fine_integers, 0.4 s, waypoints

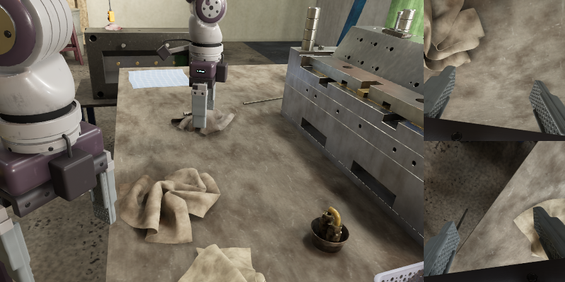R 414 16 936, 0 0 -100, 0 100 0, 94. L 318 438 916, 0 0 -100, -37 93 0, 94. Camera 675 -126 1198, -45 76 -47, 85 53 4
41363,1588,93614,2,-31393,26,9400,31838,43846,91610,5958,-30837,36,9400

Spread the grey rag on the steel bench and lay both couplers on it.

41353,1583,93603,3,-31405,17,9400,26790,51298,92486,12886,-28679,-34,9400
